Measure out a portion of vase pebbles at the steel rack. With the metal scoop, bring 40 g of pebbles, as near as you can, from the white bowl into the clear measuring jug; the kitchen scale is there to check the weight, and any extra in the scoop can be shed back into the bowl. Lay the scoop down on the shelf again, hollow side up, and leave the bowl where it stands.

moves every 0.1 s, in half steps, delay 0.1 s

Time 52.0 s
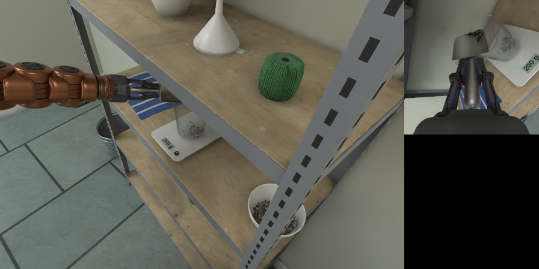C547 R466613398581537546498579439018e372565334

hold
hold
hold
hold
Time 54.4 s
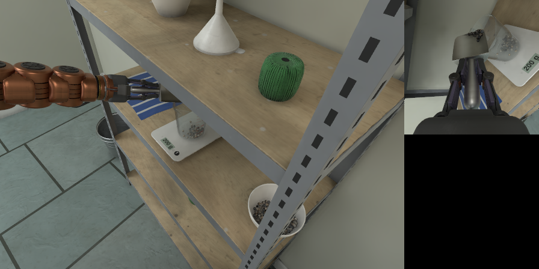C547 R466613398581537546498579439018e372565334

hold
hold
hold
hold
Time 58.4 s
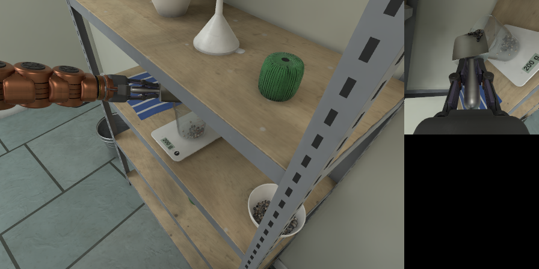C547 R466613398581537546498579439018e372565334

hold
hold
hold
hold
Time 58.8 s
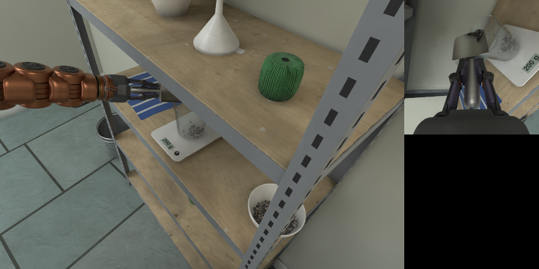C547 R466613398581537546498579439018e372565334

hold
hold
hold
hold
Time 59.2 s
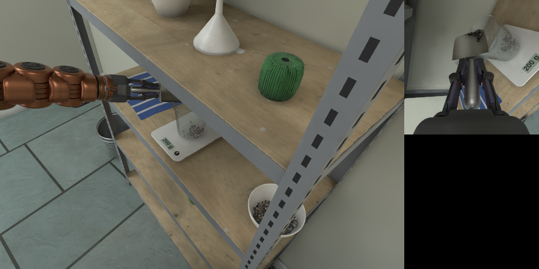C547 R466613398581537546498579439018e372565334

hold
hold
hold
hold
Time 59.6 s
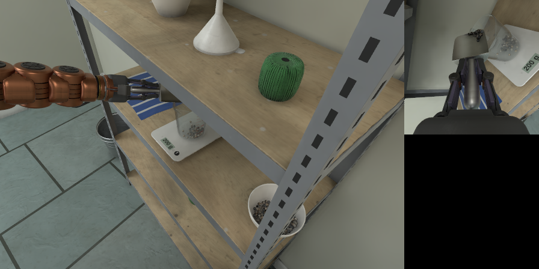C547 R466613398581537546498579439018e372565334

hold
R498500499499498496500
R496504499496498491500
R495508497488500484500
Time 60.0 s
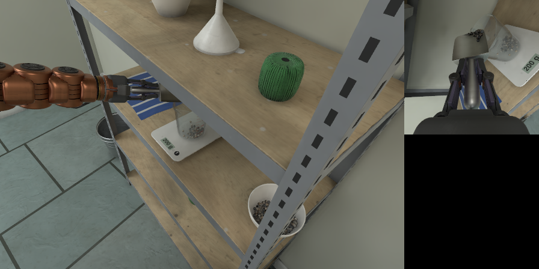C547 R465613398582535546502578437018e370568334

R493512498483500479500
R491512498479500474500
R490512500478502470500
R490514500477504471500
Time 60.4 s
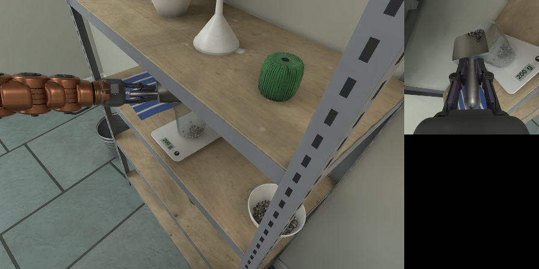C547 R464615397587527541514568428018e363578338

R490512500475506473500
R490510500475510473500
R487508505475510473500e492516527
R484508510476512475500e501512531
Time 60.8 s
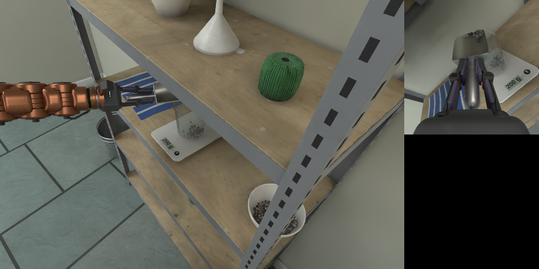C547 R462618397593516532520550416018e359584342

R484504512476514477500
R485506514476516479500
R490504509479516480500
R503502495482516486500
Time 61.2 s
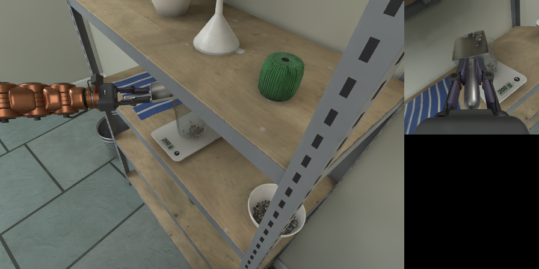C547 R459619399598505518516530406018e360587349

R516500482488512493500
R534498463495510497500
R546500450498510499500
R554502442498510500500
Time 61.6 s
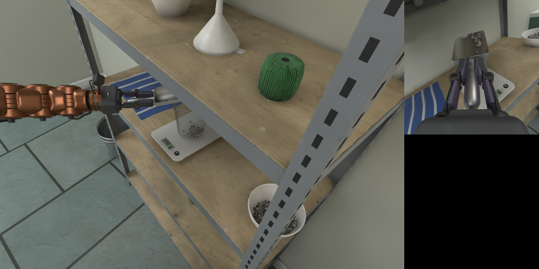C547 R466619391599503510509525404018e364588350

R559504437499510502500
R564508431499510502500
R564510431499510502500
R562514434499510502500
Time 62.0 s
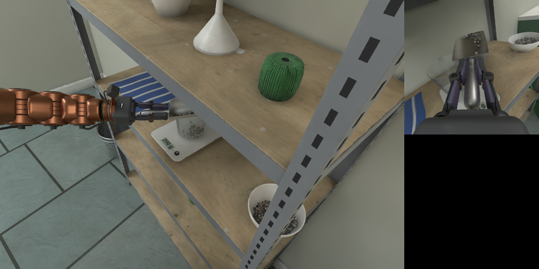C547 R478620379600505504503524403018e372587348

R560516434499512502500
R562518432499512502500
R562520432499510502500
R564524433499510502500
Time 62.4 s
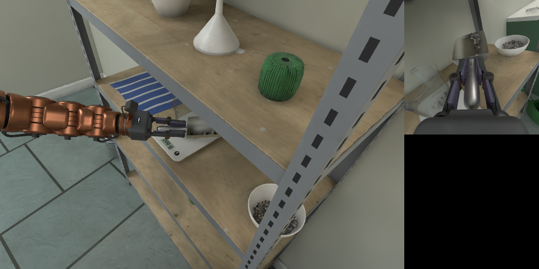C547 R491624365600507496494524403018e381588346

R563526436499510502500
R561526436500510502500
R559524437500508500500
R557524439498508500500
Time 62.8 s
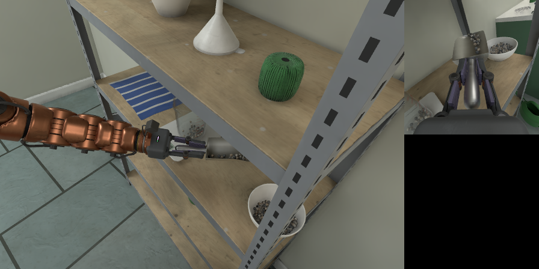C547 R504630351599509489487523404018e393592344

R556524441499508502500
R554526442499508502500
R552526444500508502500
R549524449502508501500
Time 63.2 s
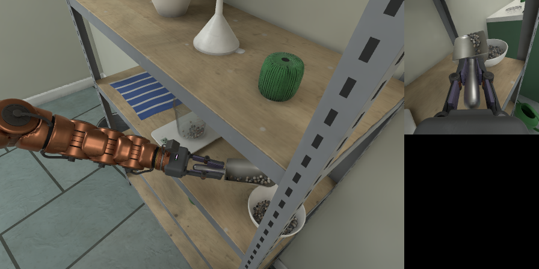C547 R517636338598511482480522405018e405595341

R543520455505506505500
R530512470513504509500
R517502486520502516500
R509496496525500519500
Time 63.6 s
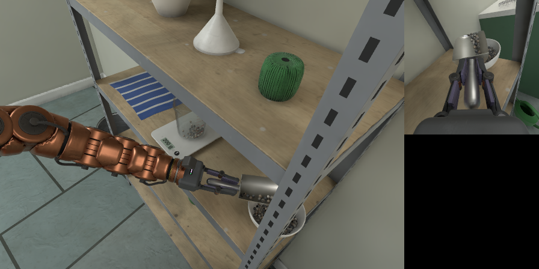C547 R523638332596522481475530408018e414592337

R506490499529500520500
R504488499530500522500e516442465
R503488497532500521500e519440458
R507490496532498521500e532440451
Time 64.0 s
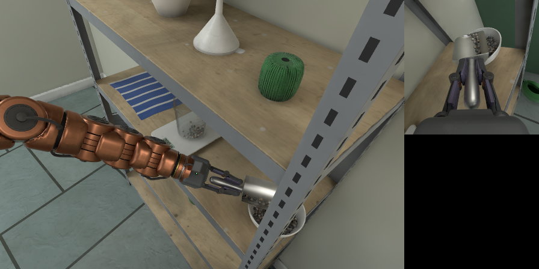C547 R524636332592537486470544415018e417579330

R507494496532500521500e538438444
R509492494531502519500e541444439
R509494494531502517500e539454439
R511494493532506515500e536466444
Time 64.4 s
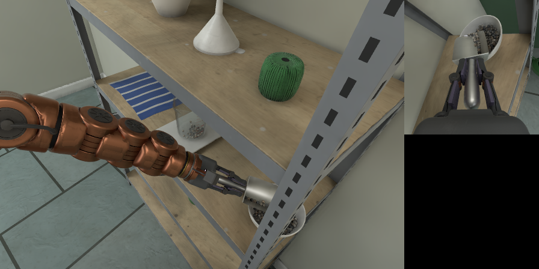C547 R526635330585552496461557427018e426568317

R511492493534508512500
R509494494535510510500
R509494494535512508500
R509494494533512509500
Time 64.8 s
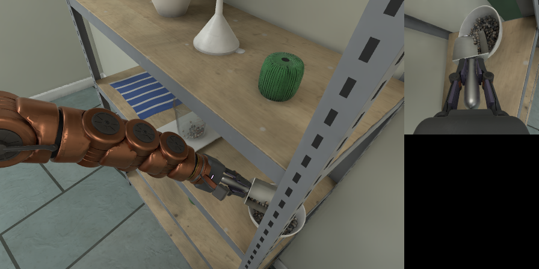C547 R528634329580559504452569447018e431563307

R508494492533512509500
R508492490534514506500
R506490490534516506500
R504488491534516504500
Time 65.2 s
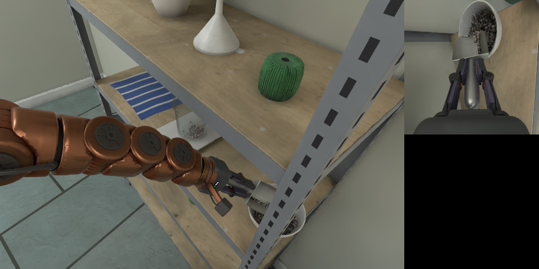C547 R530632327578562512442577474018e435561299

R502490491533516502500
R500492490533516500500
R499494488531516501500
R498496490531516499500
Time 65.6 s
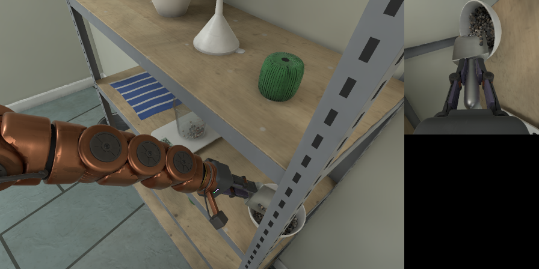C547 R530631325579559517440580500018e433560297

R498498490528516497500
R497500495519512495500
R499502494512508497500
hold
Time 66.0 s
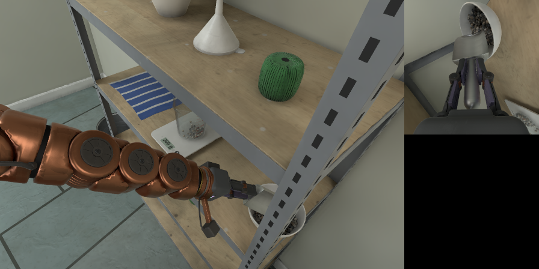C547 R530631324582555518443581515018e429563303

hold
R500500498500500500500
hold
hold
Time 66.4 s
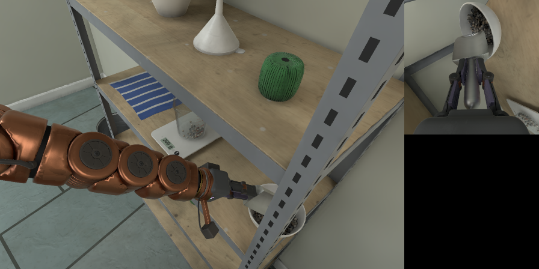C547 R530631324582555518443580515018e429563303

hold
hold
hold
hold
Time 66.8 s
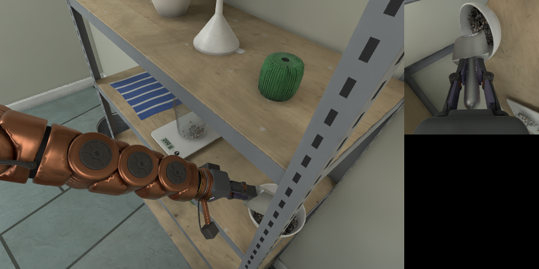C547 R530631324582555518442580515018e429563303

R498498500498496499500
R495496503494492499500
R492494502489484496500
R490494502486478495500
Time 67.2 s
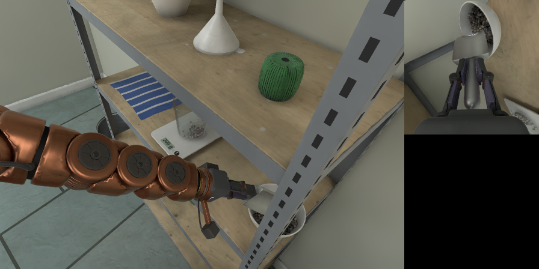C547 R528631324581555522443582505018e429562301

R488492503482474494500e505488468
R489490505480470493500
R489490505480470493500
R491490504479470491500
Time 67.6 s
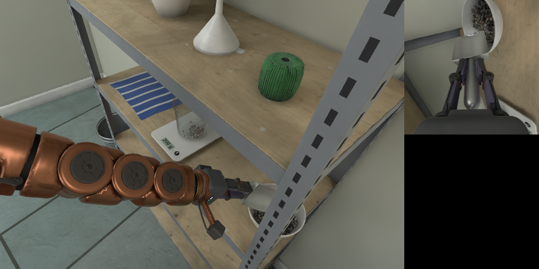C547 R526629325578554530449584482018e429560294

R492490502479470491500
R492492502479470491500
R494494501481472490500
R494496501481472490500
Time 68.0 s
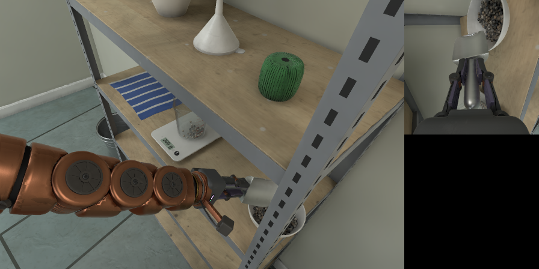C547 R525628325575554538461583459018e431558287

R494496499481470488500
R496494499481470488500
R496496501481472488500
R498498499483472488500
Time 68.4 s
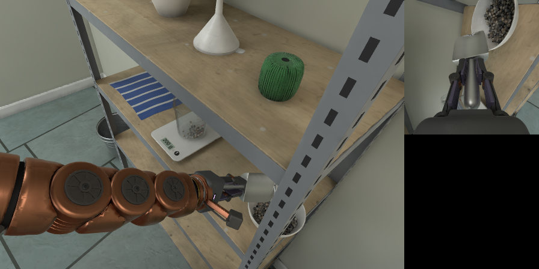C547 R524627325570554546478578441018e433558280

R498498499482472486500
R500498498484470483500e505502497
R498500500484470483500
R498502499484472483500
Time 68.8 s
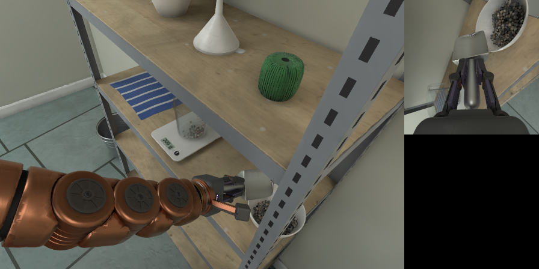C547 R523627325566553553501571429018e434558279

R500502498484472483500
R498504500485472481500
R496506501487474480500
R496510501487474479500
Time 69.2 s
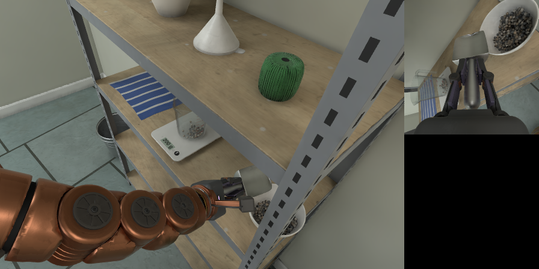C547 R522628325562551560524561424018e437560277

R495514505487474479500
R494518508489474478500
R490524511490476476500
R487532513490478474500e516528496
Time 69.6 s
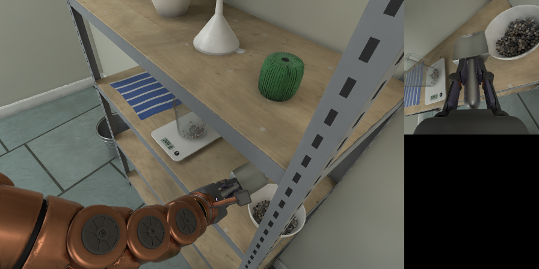C547 R521633327559545567547548426018e440563274

R482538521492480473500e514532509
R481544523491480471500
R483548523491484469500
R484550527488488468500
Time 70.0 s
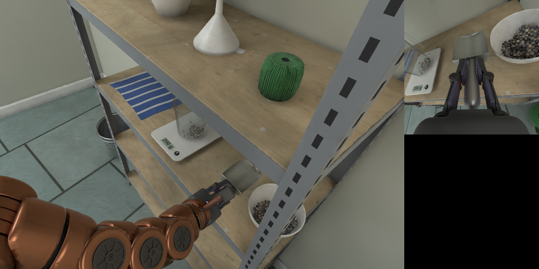C547 R517642332560538571564531430018e443571277

R484552527488490468500
R488552526488492468500e502552561
R493548520489494470500e502554561
R494548516488496476500
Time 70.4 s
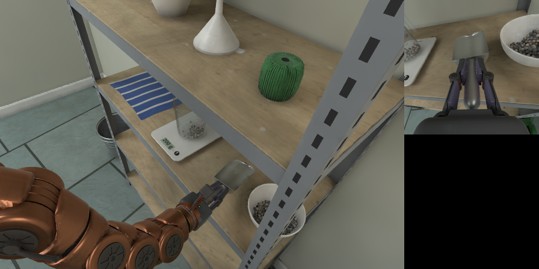C547 R515651337563531571572511431018e444581289

R496538509492498483500
R498528507495498489500e513528509
R499522504e515518494
R500520502e518514488
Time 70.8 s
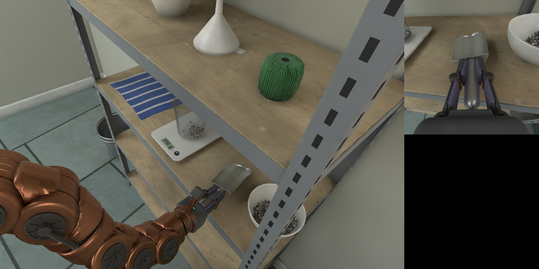C547 R514658338565528571573502432018e446588292

R500514500e515510486
R500510500500500500521e511504485
hold
hold
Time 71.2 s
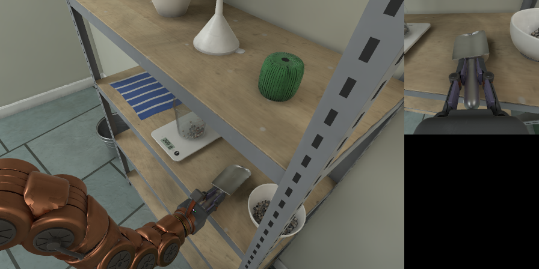C547 R515661338565528571573502432024e448589290

hold
hold
hold
hold
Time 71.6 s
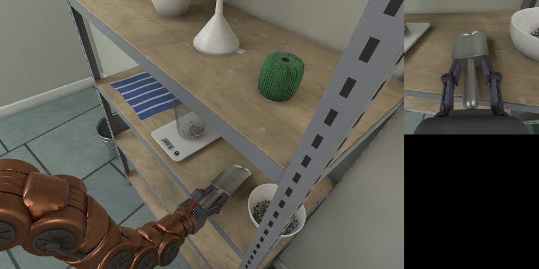C547 R515661338565528571573502432040e448589290

hold
hold
hold
R498496499
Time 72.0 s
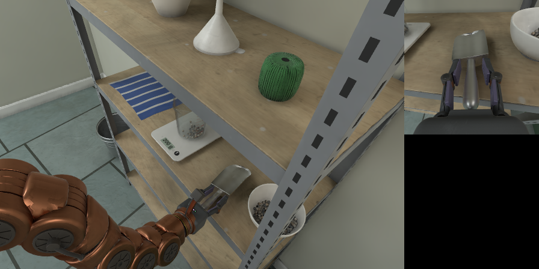C547 R515661338565528571573502432040e448589290

R495488497500500500510
R490478492
R482470486
R473464472
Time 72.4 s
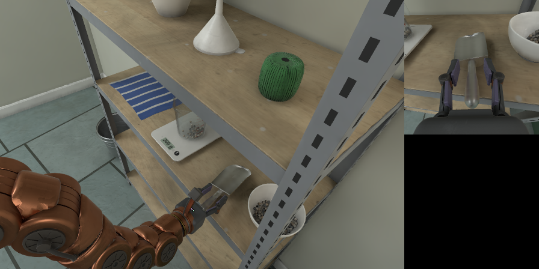C547 R512656336565528571573502432050e445585288

R462462460
R451464448e456462469
R447466441e453466468
R447468441e455468466
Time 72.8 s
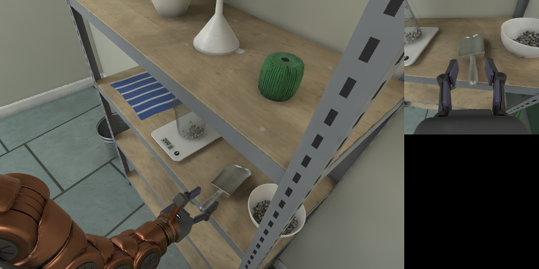C547 R501648324565528570573502432050e436577282

R452476448e462472462
R471486464500502502500e485478438
R487500479e505488410
R493500489e514500394
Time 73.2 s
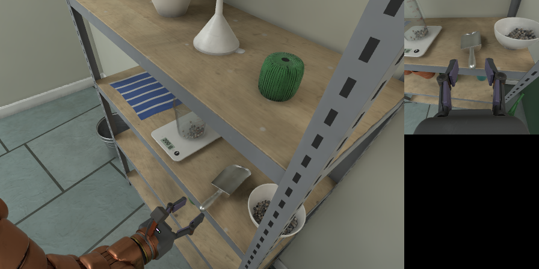C547 R496646318566529569572502431050e432572269

R490494494500498500500e506508389
R491488498500494500500e503514401
Re502512438
R498496499500498500500
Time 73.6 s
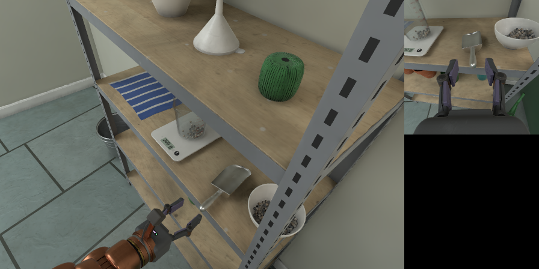C547 R495644317565528571573502432050e433575251

hold
hold
hold
hold
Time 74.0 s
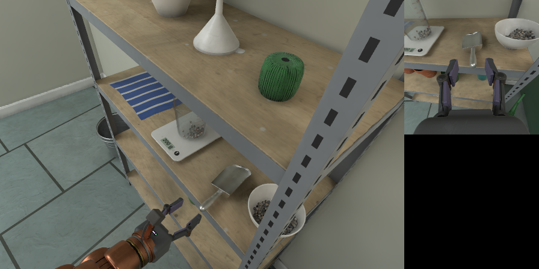C547 R494644317565528571573502432050e432575250

hold
hold
hold
hold
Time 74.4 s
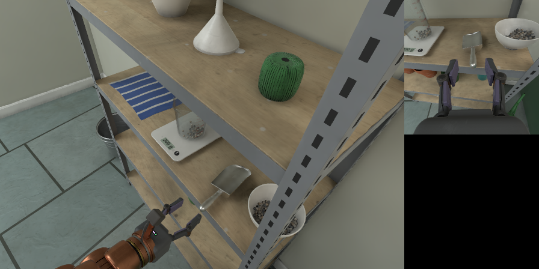C547 R494644317565528571573502432050e432575250

hold
hold
hold
hold
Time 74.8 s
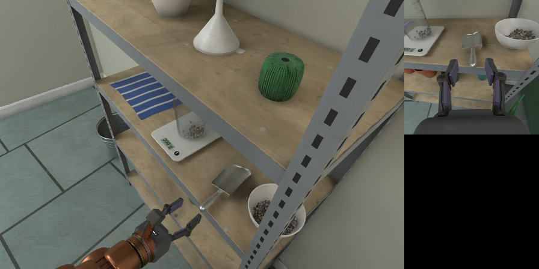C547 R494644317565528571573502432050e432575250

done
